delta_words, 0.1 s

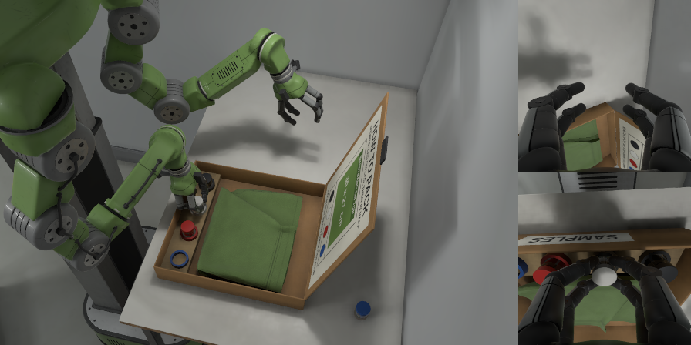R -179 1163 758, 18 98 -5, 24 0 97, 13, tips 18 -15 146, 18 14 146, -18 14 146, -18 -15 146. L 133 1030 969, 45 88 -11, 83 -47 -31, 59, tips 19 38 147, 18 -37 146, -18 -37 147, -18 37 147. Base. Camera 1220, 0 80 60, 100 0 0

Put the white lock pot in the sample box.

R down 1 close 13t499509496i501486494m502487495r502513495 L right 0 close 1i500500500m500499500r500500500 B500500500
